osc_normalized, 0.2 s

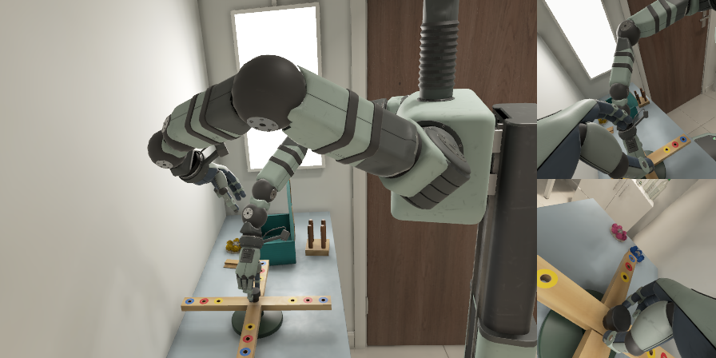R 472 50 92, -1 0 -100, -3 100 0, 24, tips 13 14 104, 13 64 105, 5 36 62, -8 34 55. L 443 144 398, -47 -12 -88, -25 97 0, 53, tips 12 -7 105, 20 -72 106, 6 -72 105, -9 -34 55. Base. Camera 102 844 720, 33 -88 -34, -94 -32 -8

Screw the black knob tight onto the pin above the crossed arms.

[0.000, 0.000, 0.000, 0.000, 0.000, 0.000, 0.60, 0.001, 0.041, 0.000, 0.002, -0.027, 0.004, 0.000, 0.000, 0.000, 0.000, 0.000, 0.000, 0.000, 0.000, 0.000, 0.000, 0.000, 0.000, -0.30, 0.000, 0.000, 0.000, 0.000, 0.000, 0.000, 0.000, 0.000, 0.000, 0.000, 0.000, 0.000, 0.000, 0.000, 0.000]
